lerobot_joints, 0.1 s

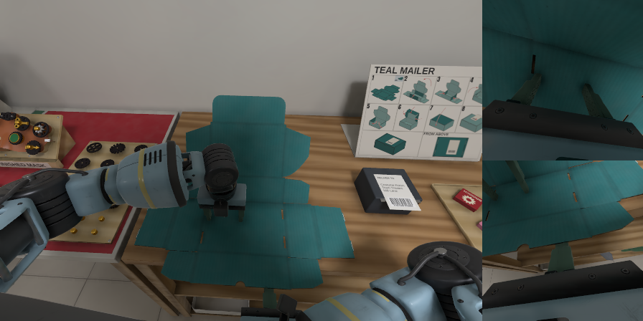R joints 79 11 -121 127 -3 -112 114, 310 -27 806, 78 6 -62, 10 -99 4, 0. L joints 83 27 -78 97 63 -90 73, 472 105 815, 2 0 -100, 11 -99 0, 76. Torso joints 444. Base. Head 9 46. Camera 170 13 1358, 69 11 -72, 16 -99 0
{"right_j1.pos": 79.0, "right_j2.pos": 11.0, "right_j3.pos": -121.1, "right_j4.pos": 127.3, "right_j5.pos": -3.0, "right_j6.pos": -112.3, "right_j7.pos": 113.6, "right_grip.pos": 0, "left_j1.pos": 82.8, "left_j2.pos": 27.1, "left_j3.pos": -78.4, "left_j4.pos": 97.0, "left_j5.pos": 62.6, "left_j6.pos": -90.2, "left_j7.pos": 73.2, "left_grip.pos": 69, "t1.pos": 443.8, "forward.pos": 0.0, "left.pos": 0.0, "turn_left.pos": 0.0, "pan.pos": 9.0, "tilt.pos": 46.1}

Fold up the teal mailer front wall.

{"right_j1.pos": 81.6, "right_j2.pos": 12.5, "right_j3.pos": -117.3, "right_j4.pos": 130.3, "right_j5.pos": -0.1, "right_j6.pos": -112.0, "right_j7.pos": 111.9, "right_grip.pos": 0, "left_j1.pos": 82.2, "left_j2.pos": 26.9, "left_j3.pos": -78.9, "left_j4.pos": 96.3, "left_j5.pos": 61.8, "left_j6.pos": -89.0, "left_j7.pos": 72.9, "left_grip.pos": 69, "t1.pos": 442.7, "forward.pos": 0.1, "left.pos": 0.0, "turn_left.pos": 0.0, "pan.pos": 9.0, "tilt.pos": 46.1}
